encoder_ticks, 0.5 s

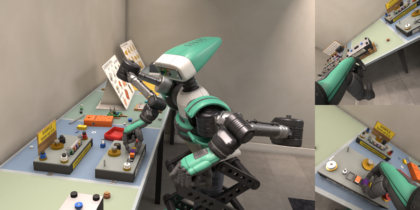R joints 130 1 -95 114 81 -94 135, 383 126 61, -4 16 -99, 93 -35 -9, 7, tips 15 30 124, 16 60 125, 7 45 63, -10 42 56, -22 42 51. L joints 96 136 -63 105 125 -75 -36, 283 580 167, 1 0 -100, -99 16 -1, 23, tips 16 -20 107, 17 -73 108, 6 -43 74, -10 -40 66, -22 -39 60. Torso joints 114. Base. Camera 545 1279 663, -21 -92 -33, -98 20 5
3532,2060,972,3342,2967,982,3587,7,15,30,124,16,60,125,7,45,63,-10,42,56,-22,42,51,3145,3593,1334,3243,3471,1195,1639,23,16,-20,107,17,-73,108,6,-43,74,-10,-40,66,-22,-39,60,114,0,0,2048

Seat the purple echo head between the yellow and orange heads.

3526,1989,969,3288,2963,897,3557,0,16,44,120,18,47,121,7,45,63,-11,42,56,-22,42,50,3145,3593,1333,3244,3471,1195,1639,23,16,-20,107,16,-74,108,6,-44,74,-10,-40,66,-21,-39,60,114,0,0,2048
